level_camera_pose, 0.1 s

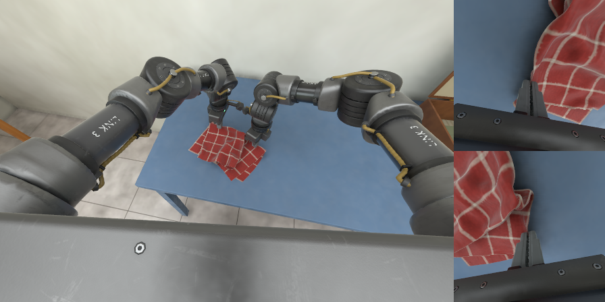R 122 660 417, 0 100 0, 65 0 76, 2. L -33 660 515, 0 100 1, -34 0 -94, 2. Base. Head 3 60. Camera 697, 0 87 50, 100 0 0
R530665354500600500565500576002 L492665379500600501466500406002 B500500500 E500500

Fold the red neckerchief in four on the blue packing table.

R531659353500600500562500578003 L491659379500600500461500408000
